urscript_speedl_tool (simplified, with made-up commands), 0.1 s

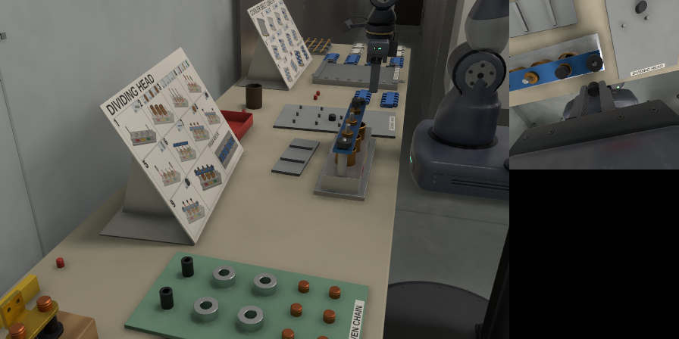R 292 384 1200, 0 100 1, 23 -1 97, 20. Base. Camera 551, 0 46 89, 100 1 0

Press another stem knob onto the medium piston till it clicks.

speedl(in_tool([0.082, -0.204, -0.049, 0.04, 0.01, -0.44]), a=5)
rq_move(231)
set_base([0.000, 0.000, 0.00])
